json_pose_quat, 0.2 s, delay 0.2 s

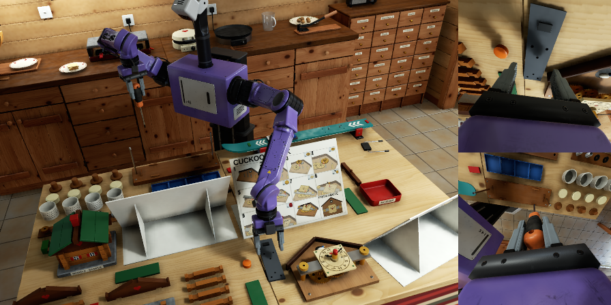R 410 -80 427, -1 0 -100, 93 -38 -1, 33. L 558 594 64, 20 18 -96, -68 73 0, 69. Base. Camera 1333 1030 1078, -66 -49 -57, -56 83 -6
{"right": {"position": [0.410, -0.080, 0.427], "rotation": [0.001, -0.830, -0.558, 0.003], "gripper": 0.033}, "left": {"position": [0.558, 0.594, 0.064], "rotation": [0.127, -0.364, 0.921, 0.049], "gripper": 0.069}, "base": [0.000, 0.000, 0.000]}

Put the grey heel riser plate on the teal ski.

{"right": {"gripper": 0.000}, "left": {"position": [0.555, 0.598, 0.030], "rotation": [0.129, -0.367, 0.920, 0.052]}}
